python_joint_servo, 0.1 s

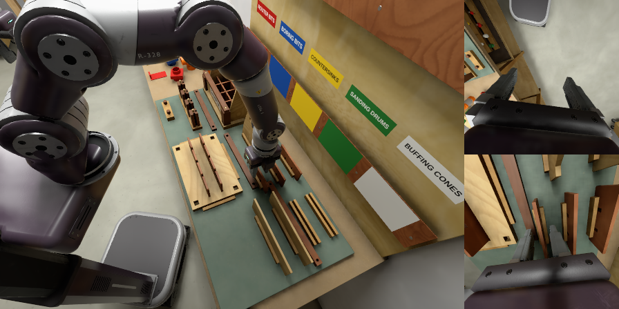R joints 66 42 40 77 0 21 84, 222 -554 64, 0 0 -100, 50 -86 0, 34. L joints -3 8 16 117 0 39 3, 375 172 301, 0 0 -100, 0 100 0, 94. Torso joints 819. Base. Camera -134 -513 679, 55 7 -83, 13 -99 0
right.servo_j([1.152, 0.734, 0.691, 1.349, -0.007, 0.368, 1.470])
right.gripper.move(0.034)
left.servo_j([-0.048, 0.134, 0.275, 2.044, 0.000, 0.689, 0.047])
left.gripper.move(0.094)
torso.move(0.819)
base.move(0.000, 0.000, 0.000)

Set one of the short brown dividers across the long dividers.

right.servo_j([1.153, 0.757, 0.691, 1.334, -0.008, 0.361, 1.471])
right.gripper.move(0.000)
left.servo_j([-0.046, 0.134, 0.275, 2.045, 0.000, 0.689, 0.046])
